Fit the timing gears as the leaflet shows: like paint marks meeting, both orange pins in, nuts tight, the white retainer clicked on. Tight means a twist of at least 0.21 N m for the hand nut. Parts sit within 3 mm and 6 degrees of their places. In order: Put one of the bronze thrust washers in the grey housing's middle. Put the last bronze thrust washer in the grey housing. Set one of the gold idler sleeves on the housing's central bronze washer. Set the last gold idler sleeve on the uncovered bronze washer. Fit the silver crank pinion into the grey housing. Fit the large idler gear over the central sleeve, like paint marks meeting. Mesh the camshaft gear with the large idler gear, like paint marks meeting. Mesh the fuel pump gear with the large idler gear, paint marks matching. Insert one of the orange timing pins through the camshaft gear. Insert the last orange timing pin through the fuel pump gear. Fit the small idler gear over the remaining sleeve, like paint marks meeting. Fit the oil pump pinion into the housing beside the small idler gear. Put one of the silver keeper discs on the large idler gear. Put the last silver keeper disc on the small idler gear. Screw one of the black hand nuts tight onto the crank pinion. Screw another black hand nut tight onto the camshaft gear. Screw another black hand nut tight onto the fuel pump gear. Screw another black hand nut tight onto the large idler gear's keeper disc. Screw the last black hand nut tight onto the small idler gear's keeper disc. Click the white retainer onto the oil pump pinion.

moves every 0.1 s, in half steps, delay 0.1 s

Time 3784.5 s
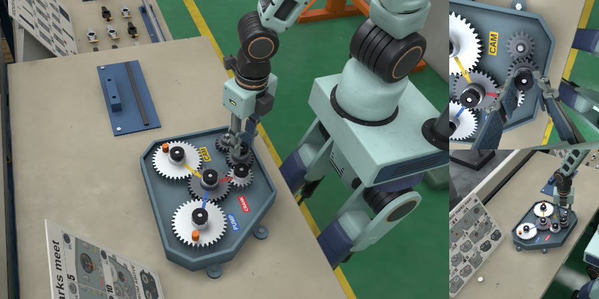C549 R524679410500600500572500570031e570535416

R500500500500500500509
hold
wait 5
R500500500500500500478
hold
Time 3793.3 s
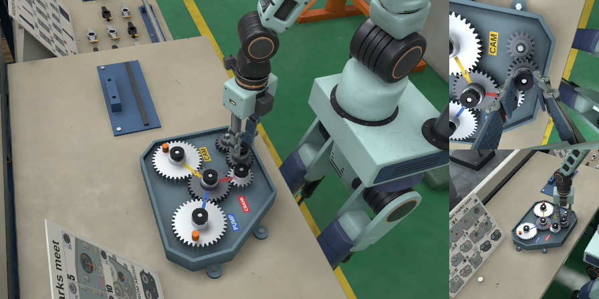C549 R524679410500600500572500570032e570535416

hold
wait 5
R500500500500500500514
R500500500500500500509
hold
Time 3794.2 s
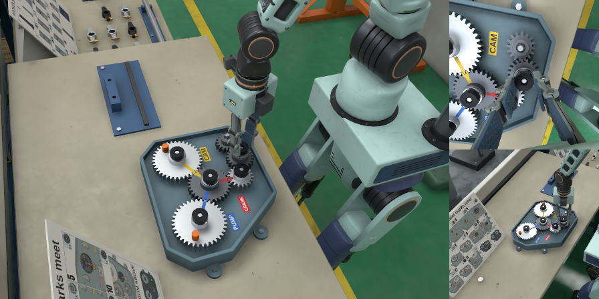C549 R524679410500600500572500570032e570535416

hold
hold
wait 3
R500500500500500500478
hold
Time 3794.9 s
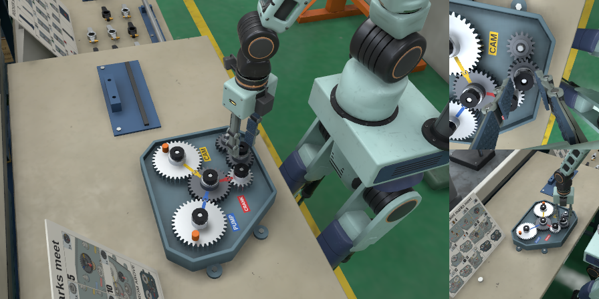C549 R524679410500600500572500570040e570535416

hold
hold
hold
hold
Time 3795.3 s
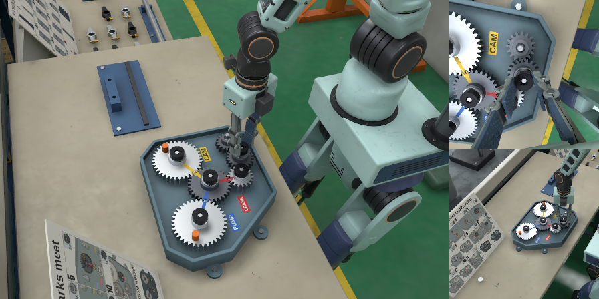C549 R524679410500600500572500570031e570535416

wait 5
R500500500500500500515
R500500500500500500509
hold
hold
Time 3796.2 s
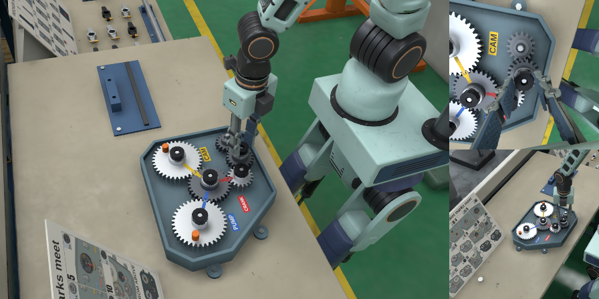C549 R524679410500600500572500570040e570535416

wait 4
R500500500500500500478
hold
hold
hold
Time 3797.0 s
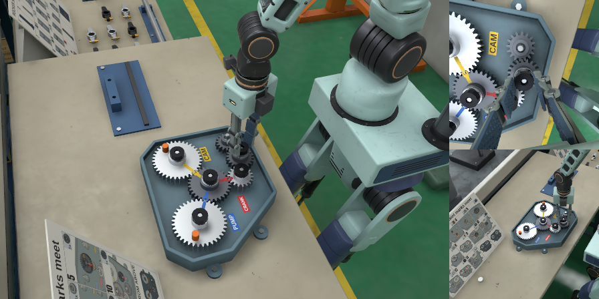C549 R524679410500600500572500570032e570535416

hold
hold
hold
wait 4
R500500500500500500515
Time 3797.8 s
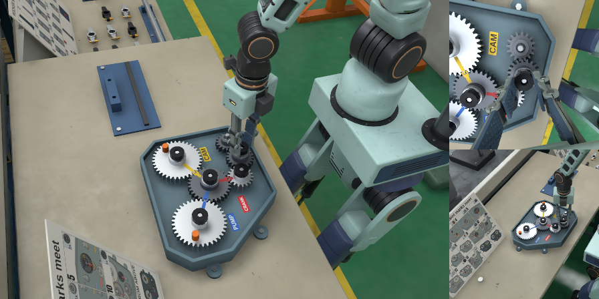C549 R524679410500600500572500570031e570535416

R500500500500500500509
hold
hold
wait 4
R500500500500500500478
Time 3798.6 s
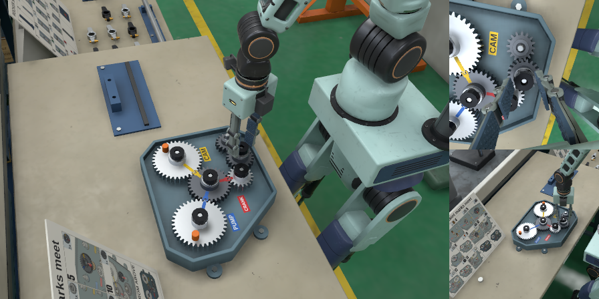C549 R524679410500600500572500570040e570535416

hold
hold
hold
hold
